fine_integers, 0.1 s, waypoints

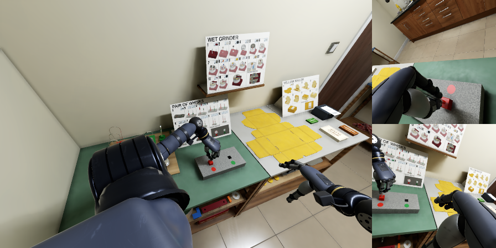R 522 110 279, -8 36 -93, 62 75 23, 96, tips 15 -12 123, 21 106 124, 4 106 125, -13 107 122, -28 104 102. L 438 414 103, 2 -4 -100, -53 85 -5, 0, tips 16 -38 124, 24 -51 126, 6 -50 125, -10 -41 60, -22 -40 55. Base. Head 61 42. Camera 91 74 770, 36 65 -67, 88 -48 0
52213,11047,27923,-9482,-27540,-4687,9600,1495,-1206,12305,2110,10566,12424,396,10633,12532,-1253,10670,12162,-2814,10436,10222,43806,41367,10311,-8592,30095,-781,0,1559,-3836,12429,2364,-5134,12591,575,-5044,12548,-967,-4136,6005,-2178,-4006,5460,0,0,0,10692,7292

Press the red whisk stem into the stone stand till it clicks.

52133,11001,27958,-9481,-27541,-4686,9600,1492,-1200,12307,2112,10562,12425,393,10631,12533,-1256,10666,12164,-2816,10434,10224,43796,41345,9414,-8621,30170,-623,0,1569,-4394,12227,2288,-4886,12508,643,-4735,12365,-969,-4141,6010,-2096,-4029,5437,-19,2,2,10584,7292
